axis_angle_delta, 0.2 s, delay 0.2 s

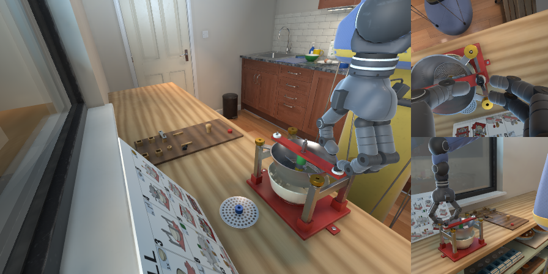R 621 122 191, 0 0 -100, 46 89 0, 31, tips 0 -27 159, 15 26 160, -15 26 160. Base. Camera 1030 261 455, -44 -75 -49, -84 54 -6

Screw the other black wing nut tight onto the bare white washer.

position: 3.8 -6.3 1.4; rotation: 0.02 -0.01 1.00 4.2; gripper: 3.3; thumb: 0.0 -0.1 0.0; index: 0.0 0.1 0.0; middle: 0.0 0.1 0.0
base: 0.0 0.0 0.0
